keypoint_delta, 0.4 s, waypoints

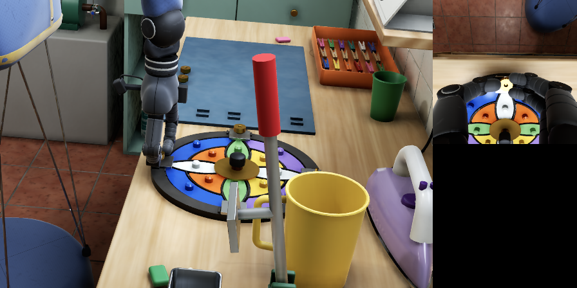R -68 656 1197, -1 100 0, 11 0 99, 13, tips 0 -18 158, 15 16 159, -15 18 160. Base. Camera 1522, 3 46 89, 100 -7 0

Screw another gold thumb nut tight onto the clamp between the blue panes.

R500500500489501521513501480t500510494i500493496m500491496 B500500500
